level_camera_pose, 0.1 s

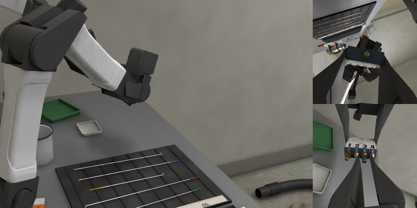R -124 357 1023, -34 24 91, 55 -73 40, 17. L -153 375 1081, 66 45 -60, 74 -51 43, 54. Camera 536, 2 40 92, 100 -5 0
R469589506466524591555427540017 L462594520566545440574449543054

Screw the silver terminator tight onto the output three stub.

R469590506466525591552424540017 L462594520566545440574449543044
